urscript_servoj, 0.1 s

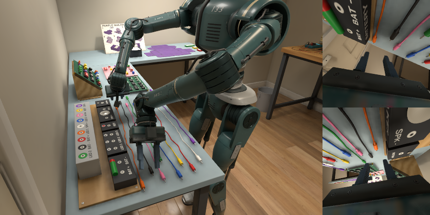R joints 82 14 -122 74 73 -96 -22, 480 -227 888, -2 -70 -71, 100 -3 0, 39. L joints 78 31 -117 91 50 -96 -13, 471 300 888, 18 71 -69, -97 2 -23, 42. Torso joints 488. Base. Camera 609 776 1365, -31 -82 -48, -94 35 0
servoj([1.4274, 0.2456, -2.1376, 1.2908, 1.2764, -1.6722, -0.3798]) # right
rq_move(164) # right
servoj([1.3608, 0.5454, -2.0478, 1.5919, 0.8788, -1.6833, -0.2255]) # left
rq_move(159) # left
set_torso([0.488])
set_base([0.000, 0.000, 0.0000])

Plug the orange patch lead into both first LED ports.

servoj([1.4278, 0.2457, -2.1378, 1.2908, 1.2759, -1.6714, -0.3810]) # right
servoj([1.3537, 0.5338, -2.0469, 1.5685, 0.8777, -1.6747, -0.2318]) # left
